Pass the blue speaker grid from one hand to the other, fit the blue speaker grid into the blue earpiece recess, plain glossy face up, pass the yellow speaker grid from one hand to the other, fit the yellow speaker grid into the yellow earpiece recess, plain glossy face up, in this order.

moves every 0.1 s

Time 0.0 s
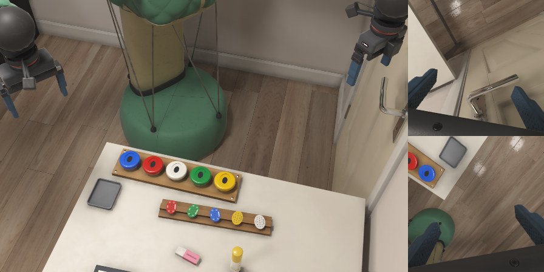C551 R407704438500600500418500443110e322651533 L602698459500600500582500558110e625662583

R500498502500500500460 L500498502500500500460
R503499501500498499460 L497498502500500500460
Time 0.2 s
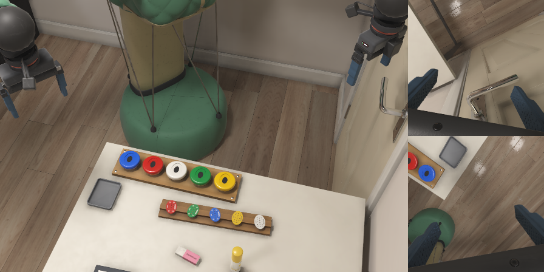C551 R407704438500600500418500442110e322651533 L602698459500600500582500558097e625662583

R508501499499496498460 L493499503500500500460
R518505496498493497500 L483499503499501500460
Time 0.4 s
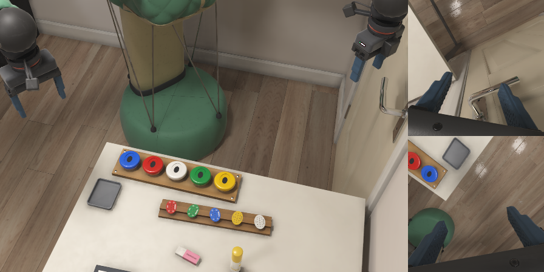C551 R409705438502600499421501439078e322653532 L600699460500600500582500558058e625662583

R530509492498490495461 L473498503498502500467
R537512490498489495500e513524466 L467497501497503501500
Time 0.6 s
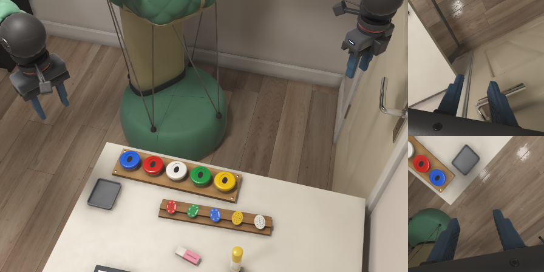C551 R417708435506600498426503433050e323656528 L593698460500600498583501556035e624662583

R538513489498490495500e518511469 L466497498496503501500
R539512489498490495500e526483477 L465496496496504501500
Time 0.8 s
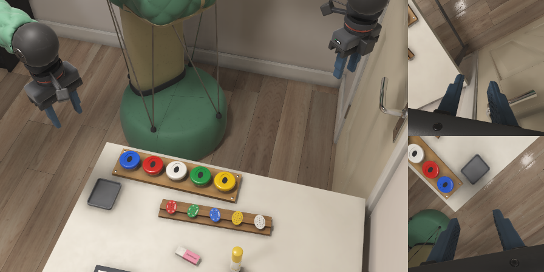C551 R425711432509600498431505428050e326659522 L585698459499600496584503554035e624662582

R543513488497490495500e537458481 L461495494495505501500
R548514487497489494500e542460478 L458495493495505501500
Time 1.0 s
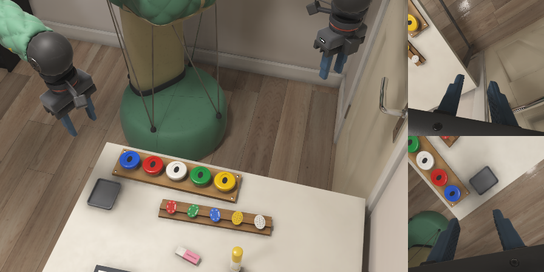C551 R434715429512599497437505422050e332651519 L576697457499600492586505550035e622661580

R551516486497488493500e541479471 L457496490495505501500e481500480
R551519484497488493500 L455496487495505501500e479501479
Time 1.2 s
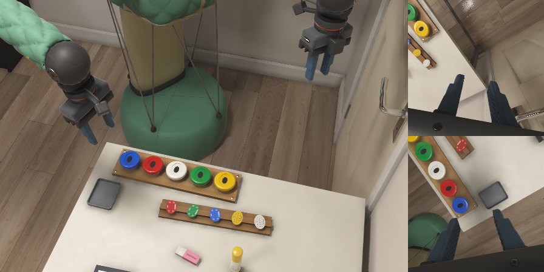C551 R446718426517598497445507417050e340645514 L567697455497599489588508547035e619661578

R550520484497488493500 L455495486494505501500e479502478
R549520485497488494500 L456495486494505501500e479503479
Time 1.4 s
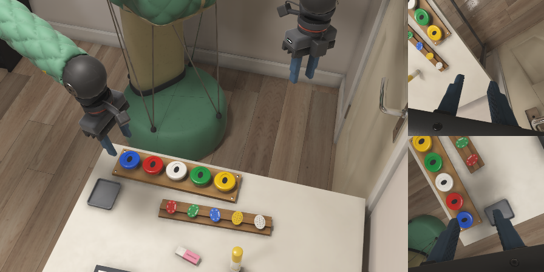C551 R456724422522598497453508412050e347645507 L558696451497599485590510543035e615660574

R550519486497488494500 L457494487494505501500e477502478
R551519486497487493500 L458494487495506501500
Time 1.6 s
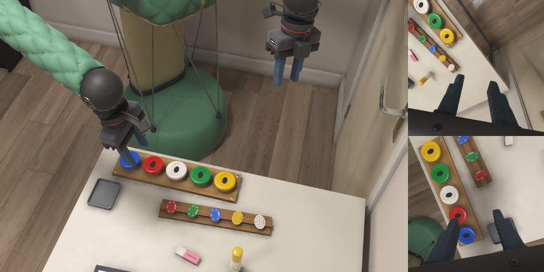C551 R466728418526597497461508408050e355645501 L548695448495598481591512540035e611659571

R550520486497488493500 L458495486495506501500
R550522485497488493500 L457495483494505501500
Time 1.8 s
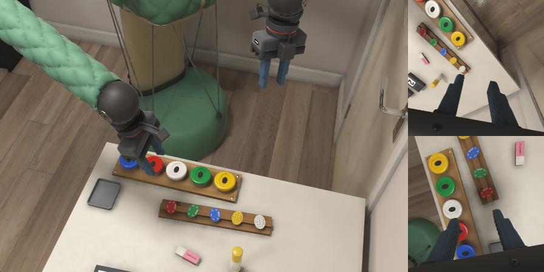C551 R477733415530595498470508405050e362647495 L539695445494597478593514535035e606660567

R549523485497488493500 L457495483494505501500e471504477
R548524486496488493500 L458495484494505501500e471503478
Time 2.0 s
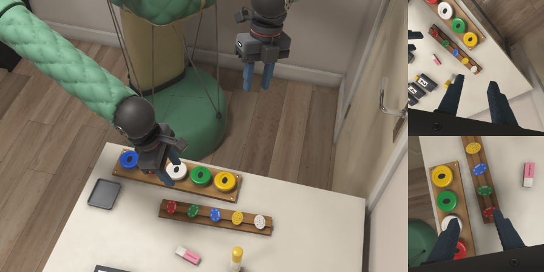C551 R485737412534594499477508403050e370649489 L532694441493597475593515532035e601659563

R546525487496488494500 L459494484494505501500e469504477
R545527487497488494500 L459494483494505501500e468506477
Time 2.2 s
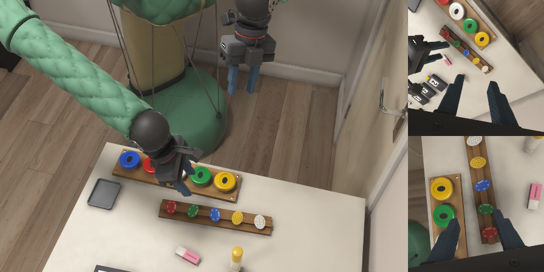C551 R497744408538592501489506401050e378652484 L521693437491595471595518527035e596659560

R542529488497488494500 L460494484495506501500e468508478
R535529490497488493500 L465495485495506501500e471508480
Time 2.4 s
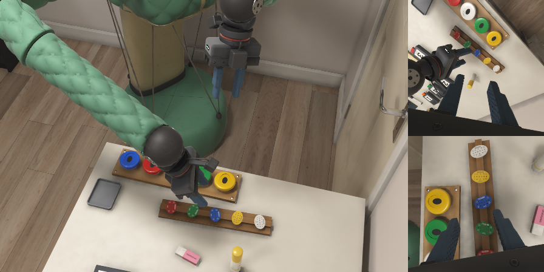C551 R505751405542591503498504400050e385657479 L513692433489594468596519522035e590659556

R526527494497488493500 L471496488494505501500
R516523496497488494500 L478495491494505501500
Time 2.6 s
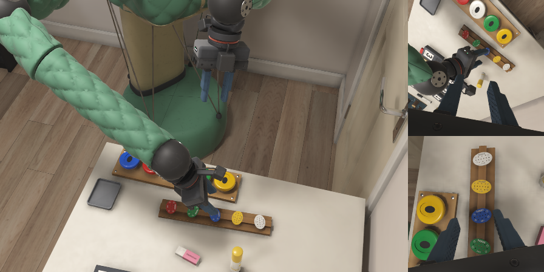C551 R510757403546589506507503400050e389663475 L507692430487593465596520518035e586659554

R509515499497490495500 L485496495495504501500
R504508501498493496500 L492497498497503501500
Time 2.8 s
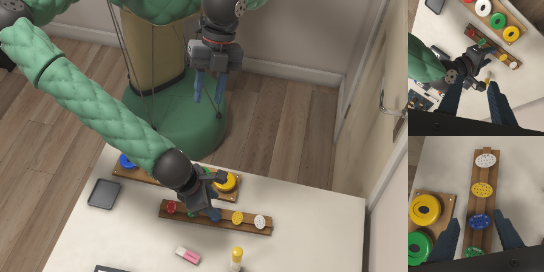C551 R511761403548587507514500401050e390668473 L504692429485591462597521514035e584660553

R501502501
L499498501499500500500
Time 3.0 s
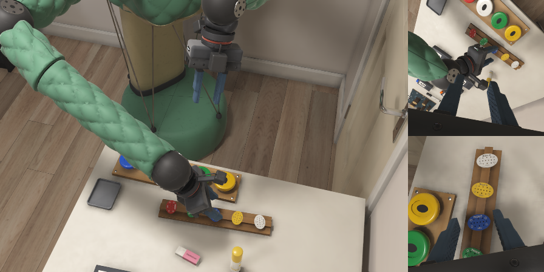C551 R511761403549587508516500401050e390669473 L503691429485591462597522513035e584661553

L500498502499500500500
L500498502
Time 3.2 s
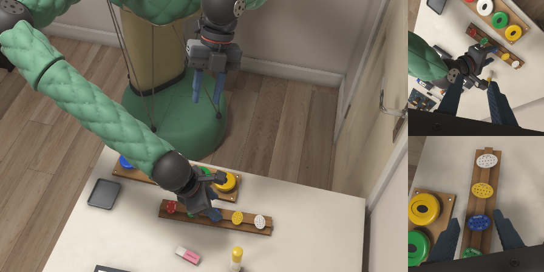C551 R511761403549587508516500401050e390669473 L503691429485591461597522513035e584661553

hold
hold
R501497502
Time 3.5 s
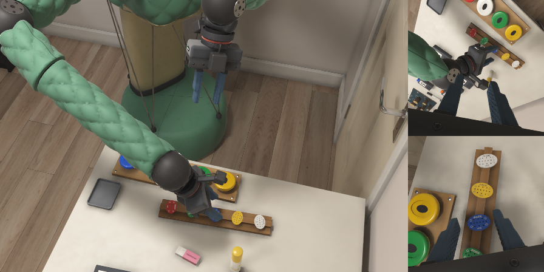C551 R511761403549587508516500401050e390670473 L503691429485591461597522513035e584661553

R501496503 L500497503
hold
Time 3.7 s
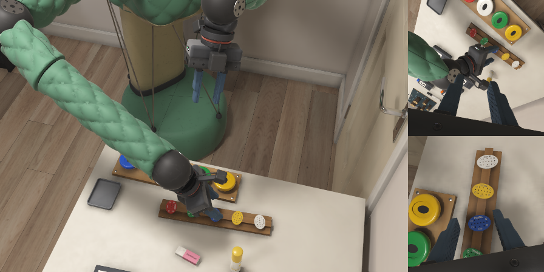C551 R512761403549587508516500401050e390669473 L503691429485591461597522513035e584661553

hold
L501498502
hold
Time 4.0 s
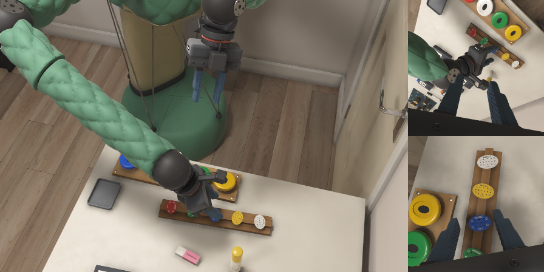C551 R512761403549587508516500401050e390669473 L503691429485591461597522513035e585660553

R500500502
R500506501500501500500
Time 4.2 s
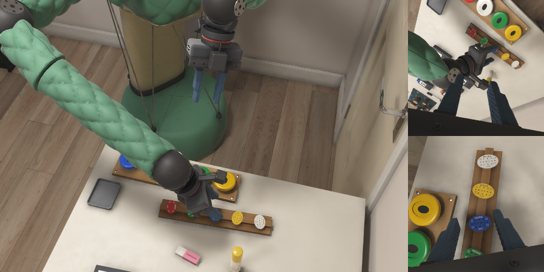C551 R512761403549587508516500401050e390669473 L503691429485591461597522513035e585661553

R500512500500503500500
R501516500500503500500
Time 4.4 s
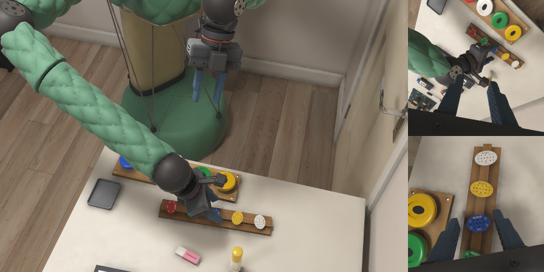C551 R512765403550587507513500401050e390670472 L503691429485591461597522513035e585661553

R501516501500503500500
R500511502
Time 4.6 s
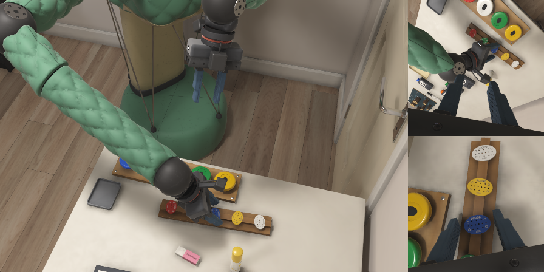C551 R512768403550587506512500401050e391672472 L503691429485591461597522513035e585661553

R499506502
hold
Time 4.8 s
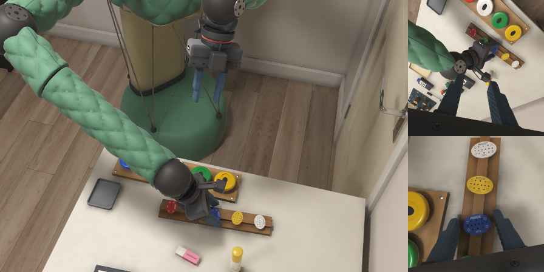C551 R512770403550587506511500401050e391672472 L503691429485591461597522513035e585660553

hold
R500498501500500500487
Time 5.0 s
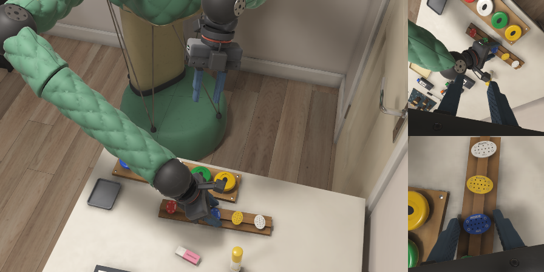C551 R512770403550587506511500401050e391672472 L503691429485591461597522513035e585660553

R500498501
hold
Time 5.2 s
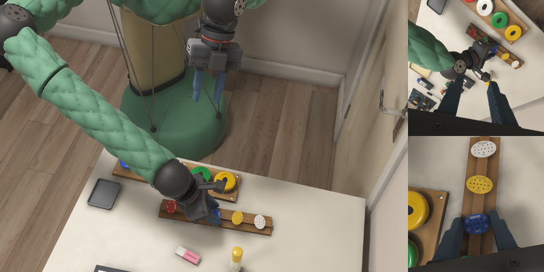C551 R512770403550586506511500401039e391673472 L503691429485591461597522513035e585660553

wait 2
R500498502499500500497
R500498501499500500497
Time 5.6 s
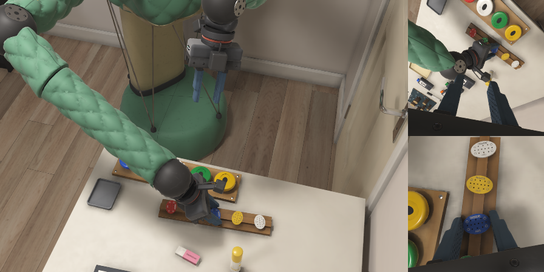C551 R512770403550586506511500401039e391672472 L503691429485591461597522513035e585660553

R500498501500500500497
hold
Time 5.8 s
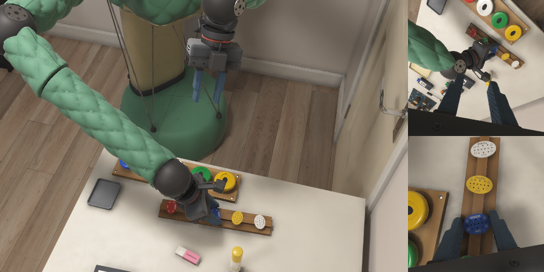C551 R512770403550586506511500401039e391673472 L503691429485591461597522513035e585660553

hold
R500495502 L500499502498502500500
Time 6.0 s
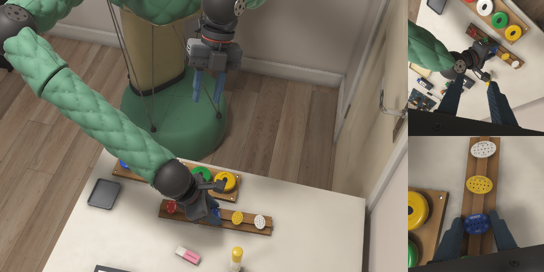C551 R512770403550586506511500401039e391673472 L503691429485591461597522513035e585660553

R500491502 L499500502495504501500
R498484503501502499500 L498502503492508502500
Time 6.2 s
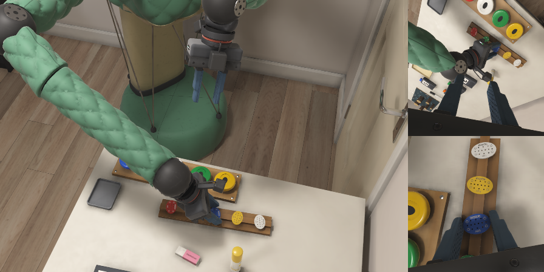C551 R512769403550586506511500401039e390672472 L503691429483590459597523510035e587661554

R496477504504504497500 L495505504489511502500
R493472505507507494500 L493507505488512502500e515520502
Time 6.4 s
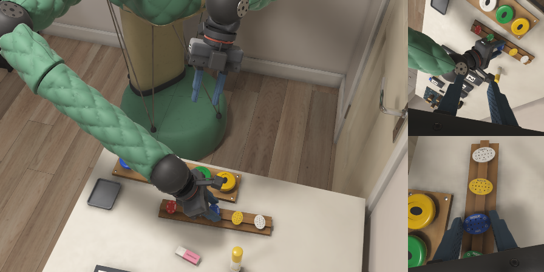C551 R511765403552585506508502400039e388671473 L502693429478586454597525500035e591665555

R490469507509509492500 L492508505487512502500
R487468509510510491500e478507506 L491508505487512502500
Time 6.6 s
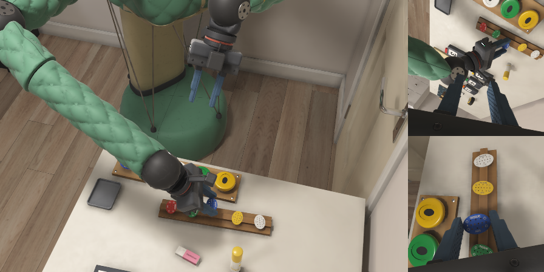C551 R509758404557582508502509400039e382672475 L500695430473581448596525489035e595667556

R486468509511511490500e477507507 L492508505487512502500
R485469510511511490500 L492508504487513502500
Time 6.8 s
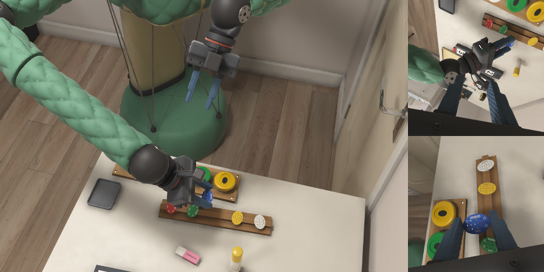C551 R506752406564576509494517402039e375672478 L498697431467575443594525478035e599672557

R484470511511511490500 L491507504487513502500
R483470512511511490500 L490507504487512503500
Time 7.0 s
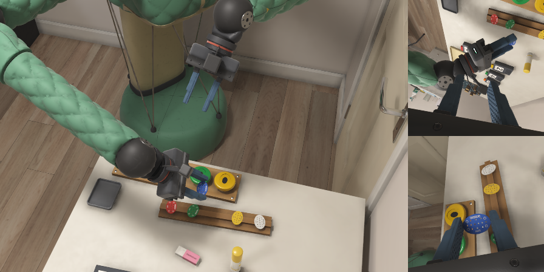C551 R503746408570570510488525404039e368673481 L497699431460569440591524466035e603677558

R482471512511510490500 L490506504487512503500
R482471513511510490500 L489506504487513502500
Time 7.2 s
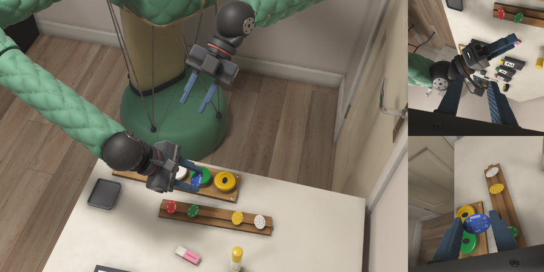C551 R499740411576564509482534408039e360676484 L494700432453562437587522456035e605684559

R482472513511511490500 L489506503487513502500
R481471513511511490500 L489506502487513502500
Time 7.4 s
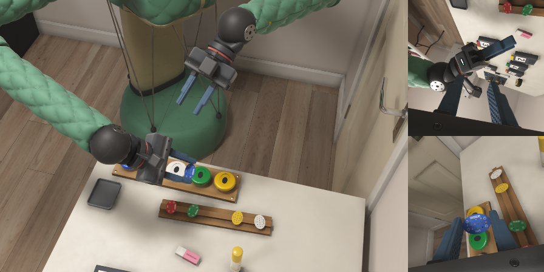C551 R495734413581558507478543412039e353679488 L492702432446556437582518446035e607690559

R481471513511511490500 L489505502487512503500e500536497
R482472513511510490500 L488503502487512503500
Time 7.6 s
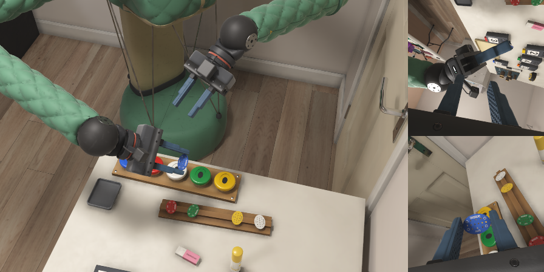C551 R492730415585553506475549417039e346682493 L490703432441551437578515439035e608697559

R481472514511511490500 L488502502487512502500
R481473514511511491500 L487502501488513502500
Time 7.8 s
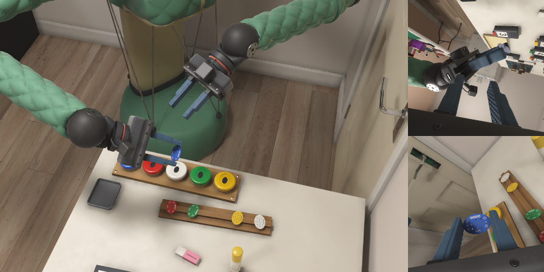C551 R487723418590544502472560425039e339687498 L487704433433542439570509429035e608703558

R481473514511510491500 L487502501487513502500
R481474514510510490500 L487500501487512502500
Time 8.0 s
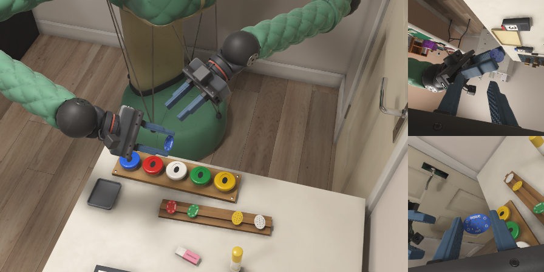C551 R483719420592540498470566431039e333691503 L484705432428537441564505424035e606712557

R482474515510511490500 L487498500487512503500
R483474515511511490500 L487498500487513503500
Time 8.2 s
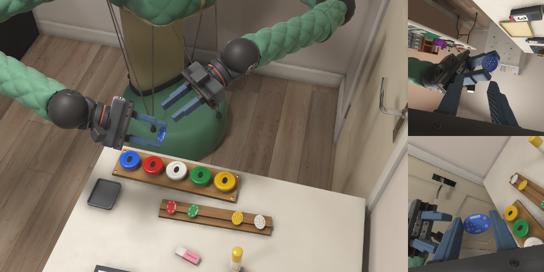C551 R478712424595531492470575440039e328698508 L481705432421529446555496417035e603721556

R485474515511511490500 L489498499487513502500
R488478513511510490500 L490496500487512502500
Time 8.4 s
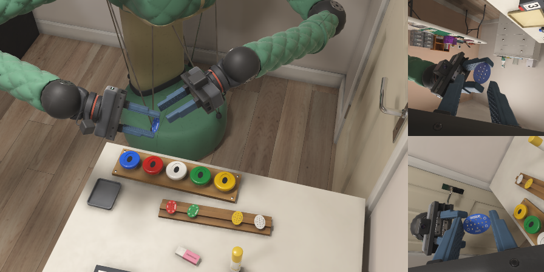C551 R475707426596525487472581449039e323704512 L478705432415522452547489412035e598731555

R492481511511510490500 L493496500487512503500e468537491
R496486508509509492500 L495497500489510502500
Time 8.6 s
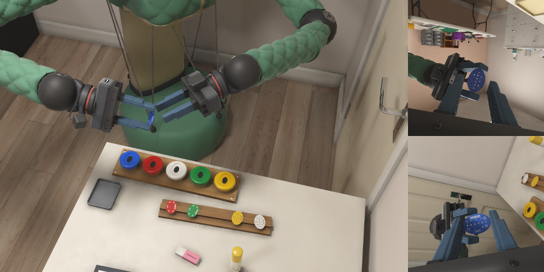C551 R473703428596519481475587459039e321709516 L477705431411516458539481410035e592738554

R500491506506507494500 L497497501491508502500
R501494504504504496500 L499497502495505501500
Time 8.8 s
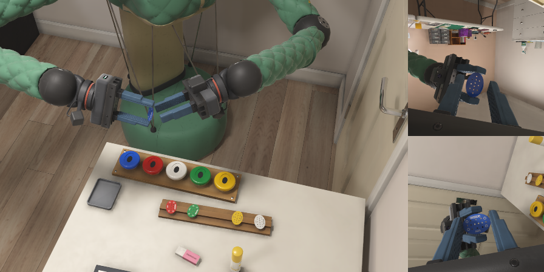C551 R473702429596516477476590464039e320711517 L476704431408513462534476409035e588743553

hold
L500497501499500500500
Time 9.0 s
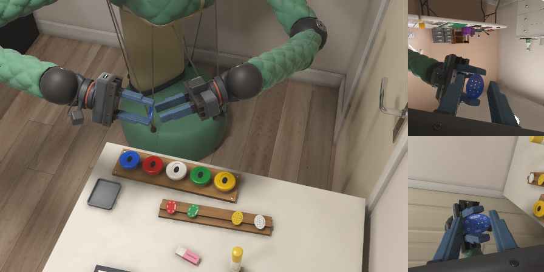C551 R473701429596515476477591466039e320711517 L476704431407512464532475409035e587743552

hold
hold
